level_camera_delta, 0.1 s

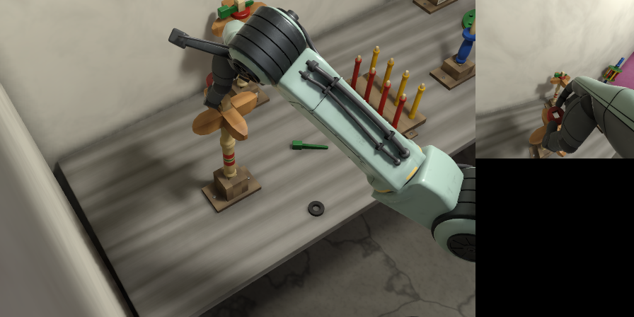R -54 598 591, -37 93 9, 23 0 97, 22, tips 23 28 128, 23 84 130, 8 53 78, -13 51 69. Camera 925, -3 81 59, 100 4 0

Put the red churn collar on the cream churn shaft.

R505512504501501500485t500503499i501496499m500500500r500500500
